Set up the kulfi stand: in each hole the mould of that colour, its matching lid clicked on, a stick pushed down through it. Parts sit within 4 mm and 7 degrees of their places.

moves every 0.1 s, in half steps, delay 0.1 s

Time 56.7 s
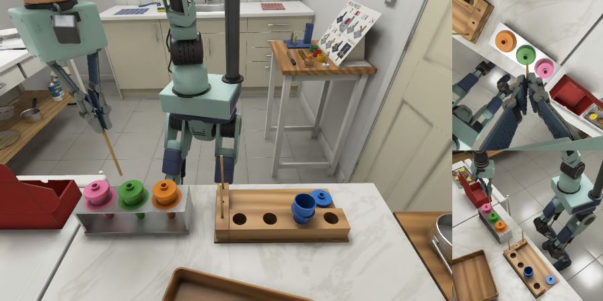C539 R438560348501600500435500424004e465485433

R428514497
R453512498
R482506499
hold
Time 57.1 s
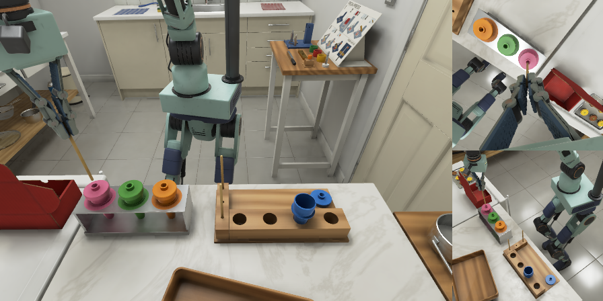C539 R424562347501600500435500424004e459488428

hold
hold
R500512500
R501524502
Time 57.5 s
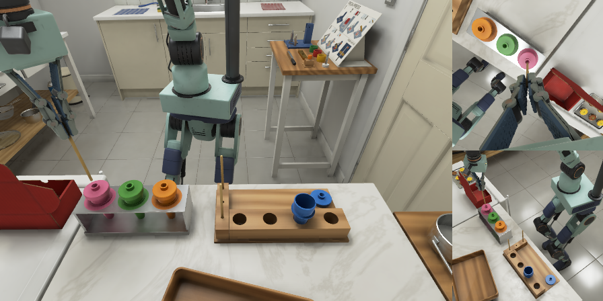C539 R424563347500600500435500424004e459488428

R502528499
R502528499
R500536500
R500548500
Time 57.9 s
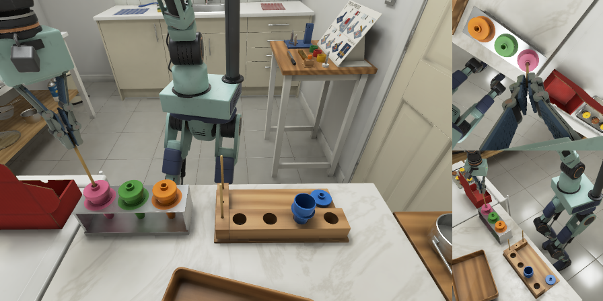C539 R424568347500600500435500424004e459488427

R500566500
R499578498
R500576500
R502566499
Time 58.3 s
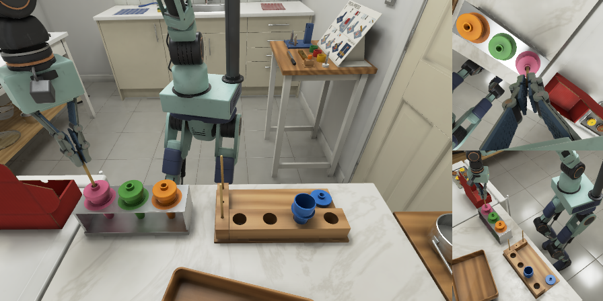C539 R424583347500600499435500424004e459490425

R502542499
R500522500
hold
hold
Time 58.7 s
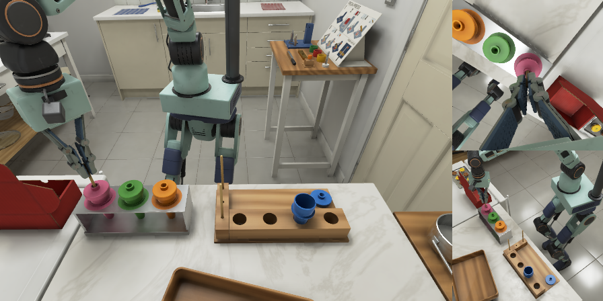C539 R424587347500600499435500424004e459491424

R502522499e507506490
R502536499
R502540499
R502534499
